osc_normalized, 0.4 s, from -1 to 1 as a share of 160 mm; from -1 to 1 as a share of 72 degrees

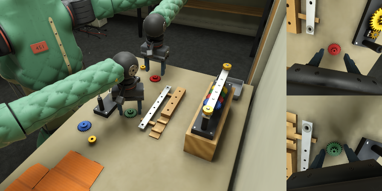R 640 43 13, 0 0 -100, -70 -71 0, 60. L 565 268 50, 0 0 -100, -96 -27 0, 64. Camera 1104 -323 606, -55 52 -66, 71 70 -5

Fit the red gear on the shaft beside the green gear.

[0.002, 0.001, 0.000, 0.004, -0.002, 0.000, 0.26, 0.000, 0.000, 0.000, 0.000, 0.000, 0.000, -0.17]
